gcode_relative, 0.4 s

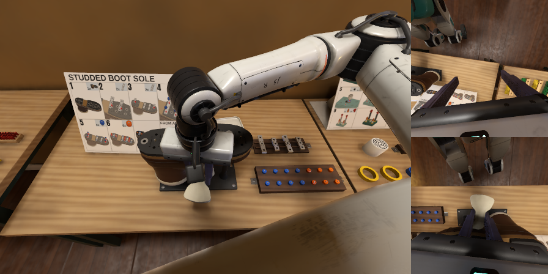R 322 -69 896, -1 -1 -100, 43 90 -1, 27. L 365 381 1088, 0 0 -100, 0 100 0, 128. Base. Head -18 52. Camera 141 -23 1304, 59 -19 -79, -31 -95 0

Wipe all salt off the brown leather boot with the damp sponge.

T1 G91 G1 X2.3 Y3.6 Z0.1 A0.1 B-0.1 C-0.5 S22.3
